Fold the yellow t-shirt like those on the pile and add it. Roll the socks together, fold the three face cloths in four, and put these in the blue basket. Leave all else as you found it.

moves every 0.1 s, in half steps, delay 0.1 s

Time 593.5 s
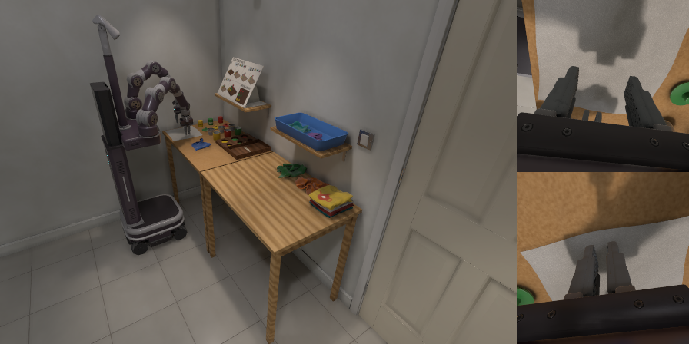C531 R365730790498600503411500455015e351621746 L348715818500600500584500554058e315603791

R534474456496534500500 L505490487500500498500
R537480452496534498506 L505490487
R539484448496534498500 L503490488
R539488448496534498503 L503492488
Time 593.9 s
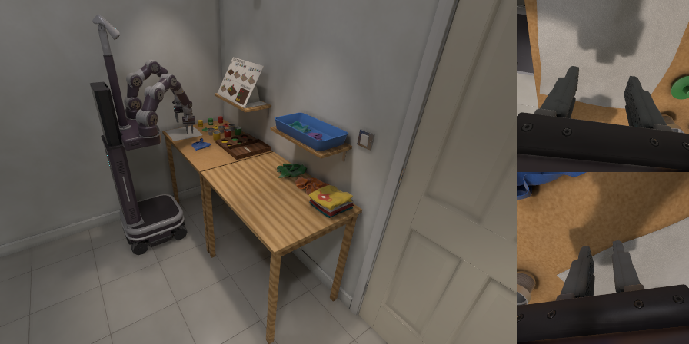C531 R372725781499600502402500479026e354615740 L349713815501600500584500554058e314602790

R537494452496534498500 L503492488498500500500
R534498456498534500500 L503492488
R532498459500532500500 L503492488
R530498459500532500504 L503492486
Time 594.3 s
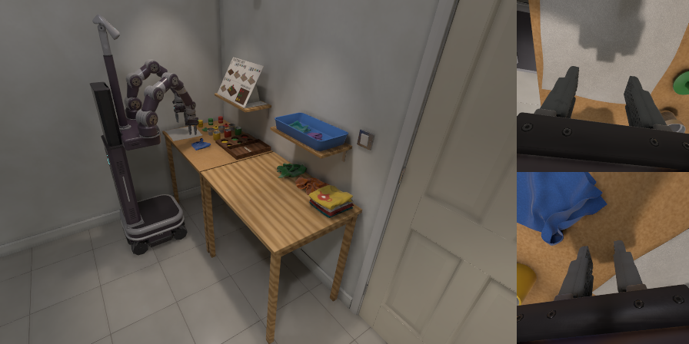C531 R380724771499600500400499505029e358612734 L350712813500600499584500554058e314601788

R530500459500534502500 L503492486500500498500
R530500461500534502500 L501494486
R532500461500534500500 L501494486
R532500461498534500503 L501494486
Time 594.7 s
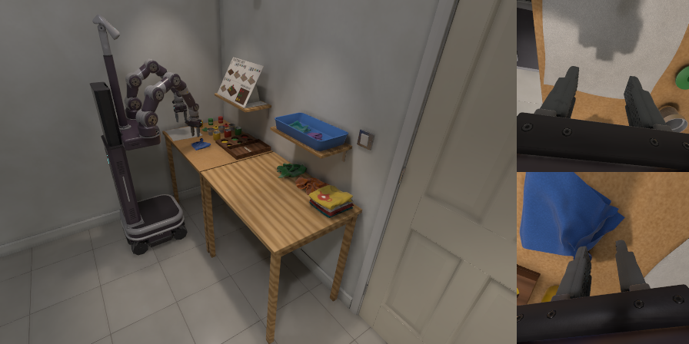C531 R387724762498600501405498530033e363610730 L351711810501600499584500554058e314600786

R530502461498534500500 L501494486498500500500
R528504461500534500500 L501494486
R530504461500534500500 L501494486
R530504461500534502504 L498494484
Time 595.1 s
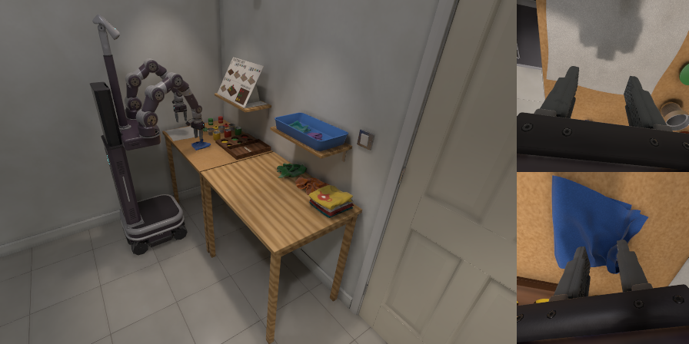C531 R394725754498600501416498553036e367610725 L351709807501600498584500554058e313599785

R530506461500532502500 L498496484
R528508463500532500500 L499496486498500498500
R521506472500524500500 L499496490
R512504481500516500500 L499498492
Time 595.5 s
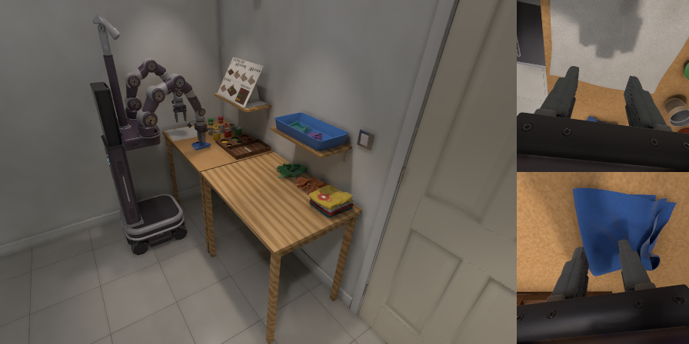C531 R400727746497600502431496572040e373611721 L351709805502600497584500554058e313598783

R507502489
R502500496500502498500
hold
hold
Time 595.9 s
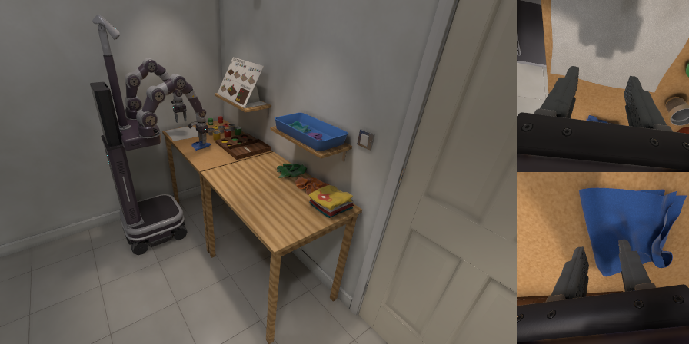C531 R402728744498600502435497576040e374611719 L351709804502600497584500554058e313598783

R500504498500502500500
R502510496
R503520492502506502500
R503530492502508502500
